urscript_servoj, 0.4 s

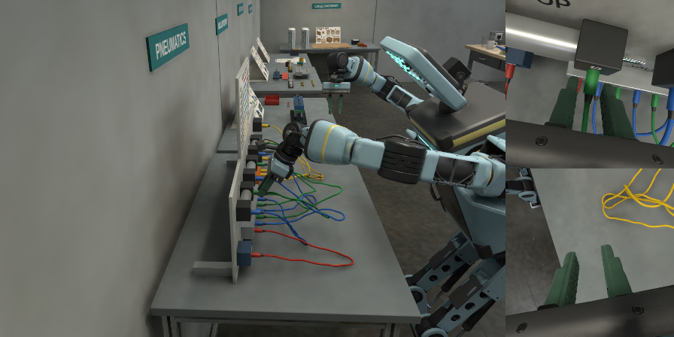R joints 141 77 -85 102 115 -109 -54, 411 -414 280, 2 24 -97, 100 -3 1, 27. L joints 135 26 -106 75 85 -66 52, 701 166 198, 52 -1 -86, -1 -100 1, 26. Torso joints 408. Base. Camera 654 1273 761, 6 -91 -40, -100 -6 -2
servoj([2.4646, 1.3432, -1.4803, 1.7873, 2.0137, -1.9012, -0.9500]) # right
rq_move(193) # right
servoj([2.3594, 0.4525, -1.8514, 1.3144, 1.4748, -1.1529, 0.9071]) # left
rq_move(196) # left
set_torso([0.408])
set_base([0.000, 0.000, 0.0000])

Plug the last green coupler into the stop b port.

servoj([2.4641, 1.3436, -1.4807, 1.7891, 2.0138, -1.9004, -0.9488]) # right
servoj([2.4357, 0.5488, -1.8552, 1.4977, 1.5035, -1.1888, 0.9365]) # left
